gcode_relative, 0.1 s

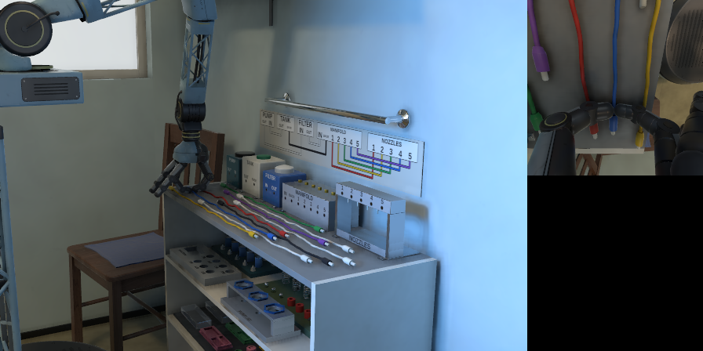R 587 131 4, -1 1 -100, -99 11 1, 0, tips 0 -14 158, 30 125 157, 0 9 161, -30 124 158. Camera -276 -1701 491, 52 83 -21, 85 -53 0

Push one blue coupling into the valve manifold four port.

M100 (thumb) 0.0 4.9 -3.8
M100 (index) 0.0 -1.5 0.5
M100 (middle) 0.0 -6.8 -8.0
M100 (ring) 0.0 -1.2 1.0
